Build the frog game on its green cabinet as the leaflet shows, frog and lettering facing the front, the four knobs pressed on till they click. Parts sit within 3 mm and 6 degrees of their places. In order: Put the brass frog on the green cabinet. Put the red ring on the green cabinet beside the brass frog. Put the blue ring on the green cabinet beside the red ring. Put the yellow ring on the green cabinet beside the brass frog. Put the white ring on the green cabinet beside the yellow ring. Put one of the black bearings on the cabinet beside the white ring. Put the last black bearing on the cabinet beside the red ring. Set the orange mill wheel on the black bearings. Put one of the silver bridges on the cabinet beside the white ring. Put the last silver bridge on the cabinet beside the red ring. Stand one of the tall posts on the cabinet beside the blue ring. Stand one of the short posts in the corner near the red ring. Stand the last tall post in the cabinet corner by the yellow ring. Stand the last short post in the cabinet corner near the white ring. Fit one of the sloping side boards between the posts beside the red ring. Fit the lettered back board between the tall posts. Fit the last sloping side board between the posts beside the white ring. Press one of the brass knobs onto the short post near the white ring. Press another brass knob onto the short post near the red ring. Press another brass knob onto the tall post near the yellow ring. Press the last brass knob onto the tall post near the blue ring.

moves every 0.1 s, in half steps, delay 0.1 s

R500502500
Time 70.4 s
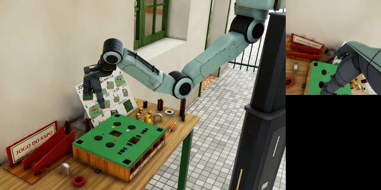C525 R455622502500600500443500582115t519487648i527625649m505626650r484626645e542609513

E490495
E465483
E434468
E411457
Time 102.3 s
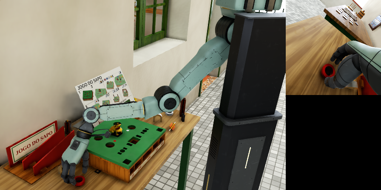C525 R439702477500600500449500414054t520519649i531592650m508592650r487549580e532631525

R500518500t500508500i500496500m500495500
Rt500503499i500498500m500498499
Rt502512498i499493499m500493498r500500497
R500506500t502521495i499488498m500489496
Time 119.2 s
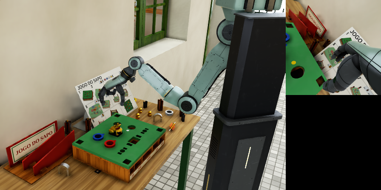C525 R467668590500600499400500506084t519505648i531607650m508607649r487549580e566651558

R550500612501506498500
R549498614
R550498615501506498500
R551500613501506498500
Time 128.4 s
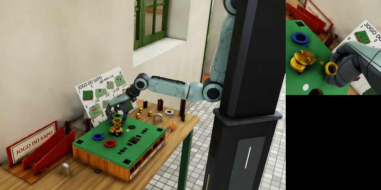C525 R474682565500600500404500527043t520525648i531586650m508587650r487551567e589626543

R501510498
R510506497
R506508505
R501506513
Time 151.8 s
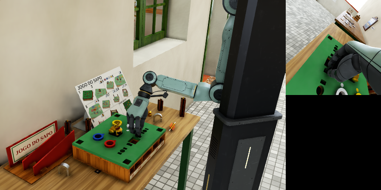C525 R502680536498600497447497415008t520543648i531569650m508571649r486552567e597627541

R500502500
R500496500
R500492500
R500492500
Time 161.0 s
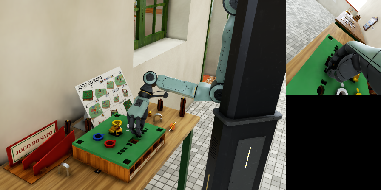C525 R502681536498600498447497415008t520542648i531569649m508571649r486552567e597627541

R500514500
R500512500
R500514500
hold
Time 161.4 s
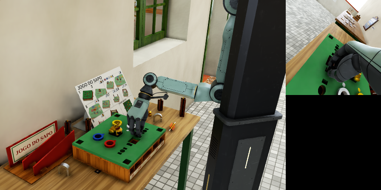C525 R503682536498600497447497415008t520542648i531569649m508570649r486552567e597627541

R497502500
hold
hold
hold
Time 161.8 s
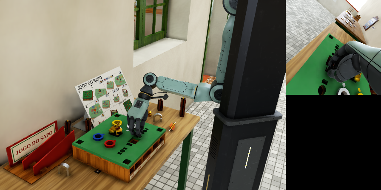C525 R502682536498600498447497415008t520542648i531568649m508570649r486552567e598627541

R500504500
hold
hold
R500508500
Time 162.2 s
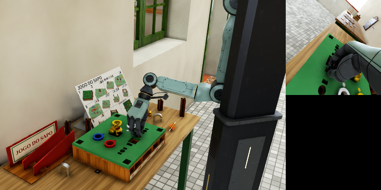C525 R503682536498600498447497415008t520542648i531568649m508570649r486552567e598627541

R500512500
R500514500
R499512502501502498500
hold
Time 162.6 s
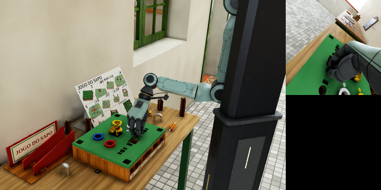C525 R503683536498600498447497415008t520542648i531569649m508570648r486552567e598627541

hold
R499512502t500517494i498491497m500494498
R499514502t500505498i499497499m500498499
Rt500499500i500501500m500501500
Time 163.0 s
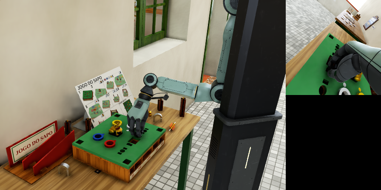C525 R503683536498600498446497416009t520542648i531569650m508571649r486552567e598627541

R496510502500500500500
Rt500499500i500501500
Rm500501500
Rt499497500i500503500m500503500
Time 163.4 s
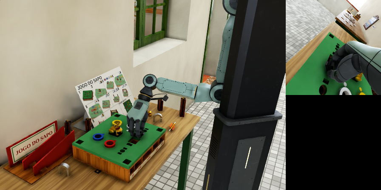C525 R502684536498600498446497416012t521540649i531571650m508572649r486552567e598627541

Rt499494500i500507500m500507501r500498504
Rt499493500r500499506
Rt499494500i499504500m500504501r500499506
Rt499495500m501500500r500499507
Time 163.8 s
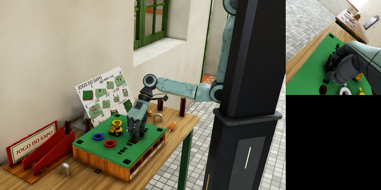C525 R502684536498600498446497416024t520535648i531577650m508578649r486551572e598627541

R504500498504500508500
R508500496509500514500t499498500m500499500r500498505
R509500494513500519500t500502500
R510500493516500526500t500503500r500499502
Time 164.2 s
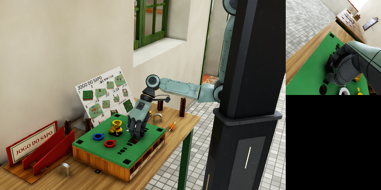C525 R503684536491600503446498416027t519531648i530577650m508578649r486549578e602627540

R512500494516500529500
R512500494517500527500
R510502493517500527500
R510504493517500527500
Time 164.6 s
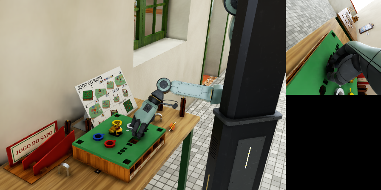C525 R504683535471594516447498415024t519534648i530577650m508577650r486548579e615625537

R510504493516500529500
R509504494518500530500
R511504495517500527500
R510506493516500526500
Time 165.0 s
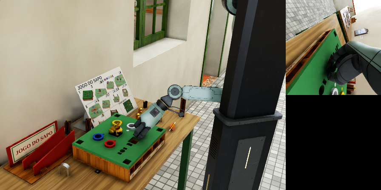C525 R506683534452583528447498415024t519534648i530577650m508577650r486548579e629622537

R508506496512500521500
R505504496508500513500
R501504498505500506500
hold
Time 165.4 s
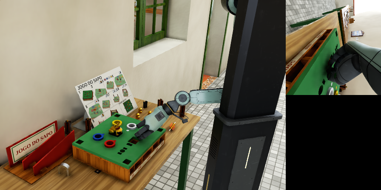C525 R507683533442574534447498415024t519534648i530577650m508577650r486548579e636619539

R500502500
hold
Ri500499500m500499500
R503504500t500504500i500496500m500496500
R504504498
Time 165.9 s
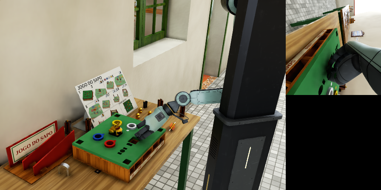C525 R507683533441573535447498415024t519534648i530577650m508577650r486548579e637619540

Ri500496500m500496500
Rt500503500i500496500m500496500
Rt500503500i500496500m500496500
Rt500503500i500495500m500495500
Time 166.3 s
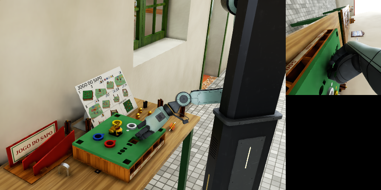C525 R507683533441573535447498415016t519538648i530573650m508573650r486548579e637619540

Rt500501500i500498500m500499500
Rt501508498i499496498m500497498r500500499
Rt502517494i499492496m500493496r500500496
Rt503524491i498488495m499489494
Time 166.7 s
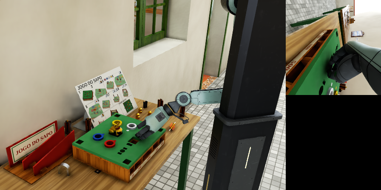C525 R507683533441573535447498415012t519540649i531570650m508570650r486548579e637619540

Rt502522492m499489495r500500496
R502496501i498487496m499488495r500500497
R502490501498500499500r500500497
R499484502495500494500r500501497
